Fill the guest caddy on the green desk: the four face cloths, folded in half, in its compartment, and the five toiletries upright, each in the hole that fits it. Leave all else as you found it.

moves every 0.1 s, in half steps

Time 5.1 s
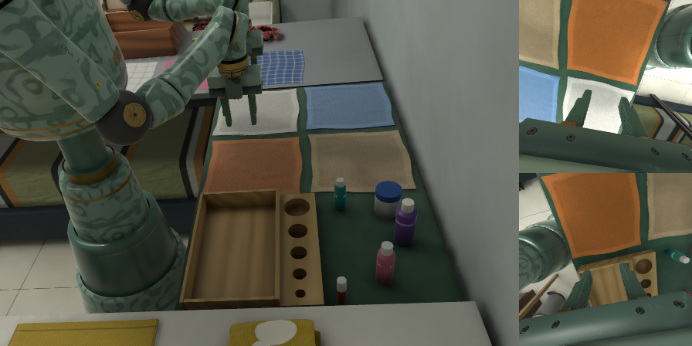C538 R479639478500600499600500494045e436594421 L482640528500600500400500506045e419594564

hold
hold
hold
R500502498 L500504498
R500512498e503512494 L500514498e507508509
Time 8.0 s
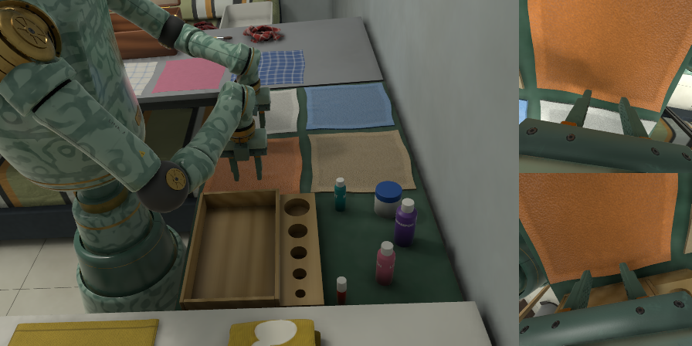C538 R478680477500600500600500494045e447625411 L483680528499600500400499506045e430621577

R498546502 L498542500
R498540502 L498534498
R500530500 L498526498
R500520498 L500520500
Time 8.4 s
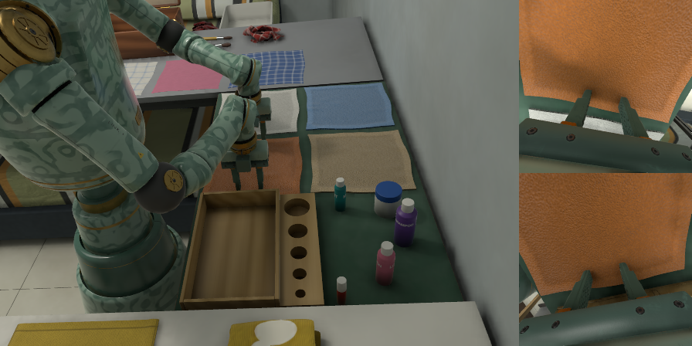C538 R478688477500600500600500494045e445626413 L483687527499600500400499506045e429623575

R500514498 L500514500
R500510500 L500508500
L498506500
hold
hold
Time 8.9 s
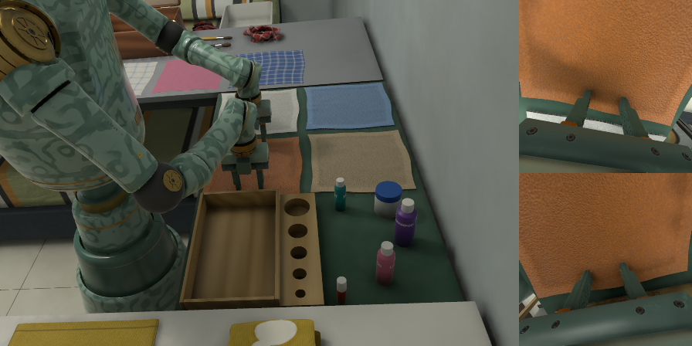C538 R478689477500600500600500494045e444627413 L483688527500600500400500506045e428623574

R498504500500500500492 L498506500500500502492
hold
hold
L498506500
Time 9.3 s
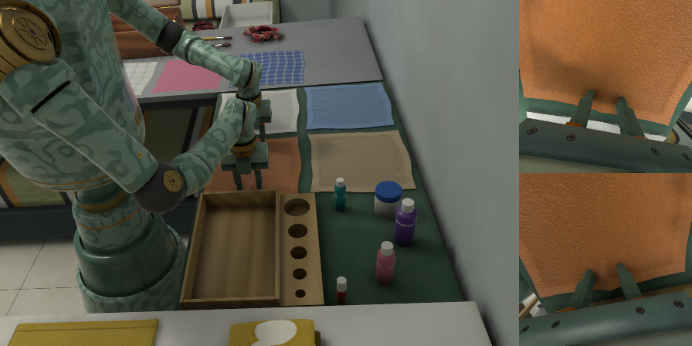C538 R478689477500600501600500494037e444627413 L483688527500600500400500506037e429623574

R500504498500500500495 L498506500500500500495
hold
hold
hold
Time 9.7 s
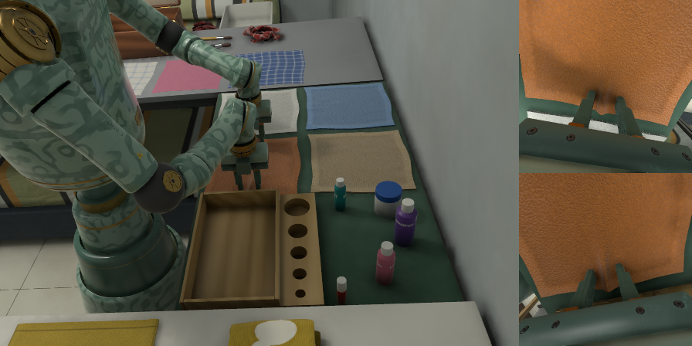C538 R478689477500600501600500494033e444627413 L483688527500600500400500506033e428623574

R500504500500500500493 L498506500500500502493
hold
hold
hold
R500504498500500500494 L498506500498500502494
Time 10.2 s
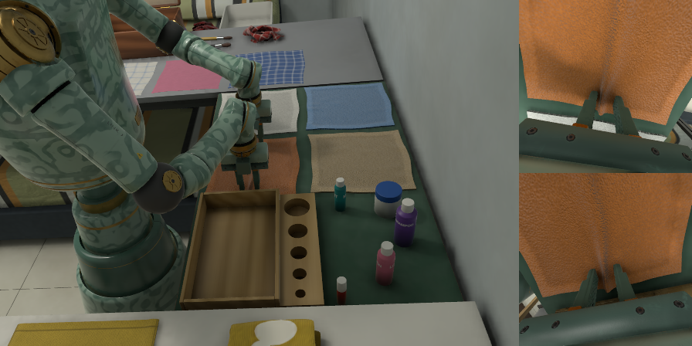C538 R478689477500600501600500494027e444627413 L483688527500600500400500506027e429623574

hold
L496506500500500500500
hold
R500504498498500500494 L498506500500500502494
